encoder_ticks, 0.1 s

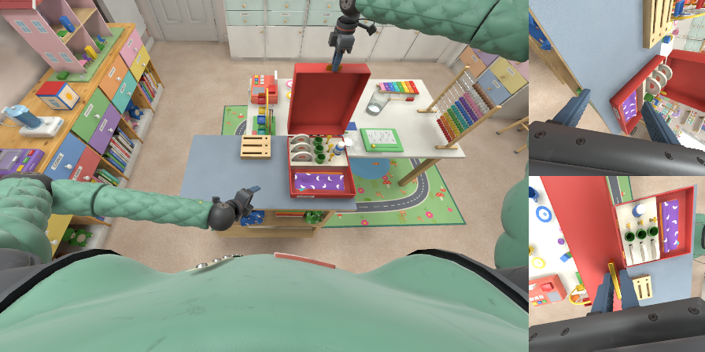R joints 90 42 -97 83 93 -85 -49, 894 -276 1172, -6 0 -100, -100 0 6, 12. L joints 45 48 -105 131 -15 -59 -12, 455 45 897, 60 -43 -67, 55 -39 74, 80. Torso joints 912. Base. Head 0 60. Camera 131 0 1653, 49 0 -87, 0 -100 0
3068,2523,941,2993,3101,1084,1494,12,2554,2589,849,3537,1877,1376,1909,80,912,0,0,2048,2048,2733

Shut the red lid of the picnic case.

3068,2536,942,3021,3089,1093,1510,12,2555,2589,849,3537,1877,1376,1909,80,912,0,0,2048,2048,2733
